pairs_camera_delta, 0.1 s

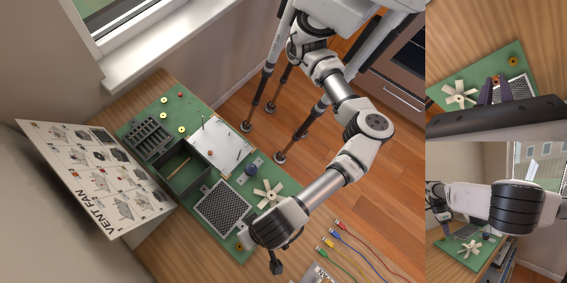R 116 266 680, -3 39 92, -86 47 -22, 16. Base. Camera 1625, 2 -40 -92

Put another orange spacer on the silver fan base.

position x=-3 y=-44 z=-36 rotation rx=+0.1 ry=+0.1 rz=+0.0 grip=-16 | base forward=+0 left=+0 turn_left=+0.0
